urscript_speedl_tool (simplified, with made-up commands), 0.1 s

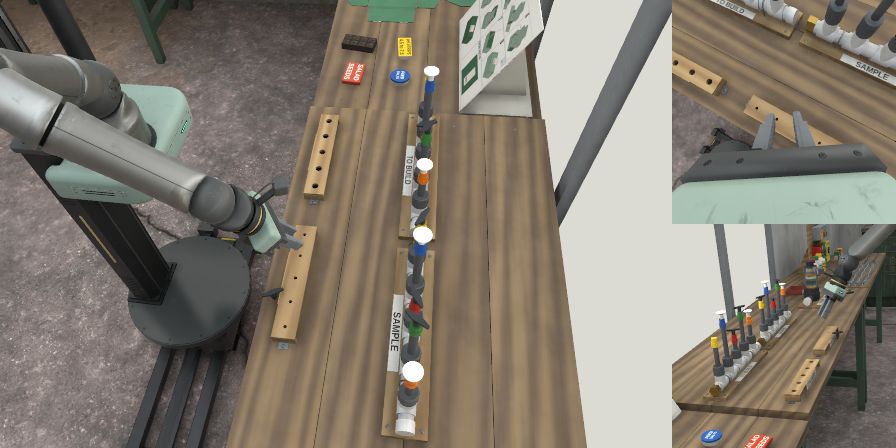R -128 829 562, 48 85 23, 42 0 -91, 25. Camera 959, -4 81 58, 100 5 0

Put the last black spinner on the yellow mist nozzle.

speedl(in_tool([-0.226, 0.086, 0.019, -0.01, 0.00, -0.04]), a=5)
rq_move(196)
